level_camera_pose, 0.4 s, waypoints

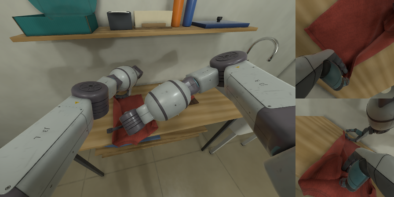R -108 562 338, -1 100 0, -21 0 98, 32, tips 21 31 153, 30 83 155, 6 84 154. L -261 537 625, -94 28 -19, -27 -96 -7, 17, tips 21 -39 153, 29 -76 154, 6 -77 154. Base. Camera 593, 0 68 73, 100 0 0
R473641335499600500479500598032t500500500i500500500m500500500 L435634406406528481473404493017t500500500i500500500m500500500 B500500500

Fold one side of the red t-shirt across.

R473640335500600500479500598043t500495500i500506500m500506500 L435633406407532481469405493026t500504500i501495500m500495500
